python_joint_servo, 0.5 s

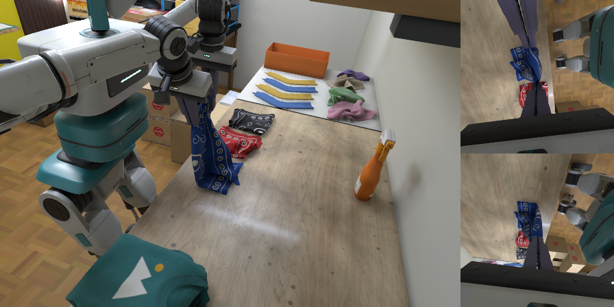R joints 125 50 -99 117 -51 70 -22, 369 -80 1088, 2 48 -88, -100 5 0, 3. L joints 128 14 -99 95 125 -94 -15, 374 31 1083, 0 10 -100, -100 5 0, 2. Torso joints 328. Base. Camera 616 -699 1466, -18 79 -58, 96 28 9
right.servo_j([2.185, 0.879, -1.727, 2.034, -0.896, 1.223, -0.389])
right.gripper.move(0.003)
left.servo_j([2.233, 0.241, -1.729, 1.655, 2.190, -1.636, -0.270])
left.gripper.move(0.002)
torso.move(0.328)
base.move(0.000, 0.000, 0.000)

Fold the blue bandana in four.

right.servo_j([2.249, 0.755, -1.680, 1.722, -0.843, 1.375, -0.518])
right.gripper.move(0.002)
left.servo_j([2.292, 0.101, -1.731, 1.252, 2.169, -1.845, -0.494])
left.gripper.move(0.001)
